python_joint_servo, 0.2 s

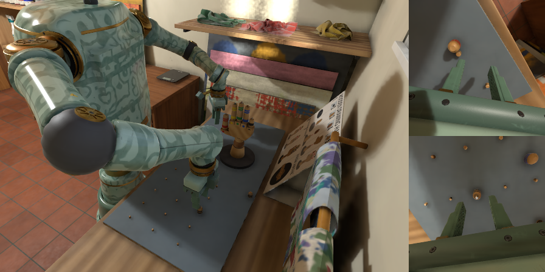R joints 92 46 -118 108 -120 75 -119, 405 -230 76, -1 0 -100, 30 95 0, 41. L joints 49 53 -68 114 95 -106 112, 376 251 63, 0 1 -100, -38 92 1, 41. Torso joints 460. Base. Camera 483 -671 617, -14 81 -58, 98 19 4
right.servo_j([1.606, 0.801, -2.061, 1.887, -2.099, 1.305, -2.075])
right.gripper.move(0.041)
left.servo_j([0.855, 0.926, -1.180, 1.986, 1.665, -1.855, 1.961])
left.gripper.move(0.041)
torso.move(0.460)
base.move(0.000, 0.000, 0.000)

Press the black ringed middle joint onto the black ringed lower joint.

right.servo_j([1.587, 0.796, -2.066, 1.883, -2.124, 1.286, -2.055])
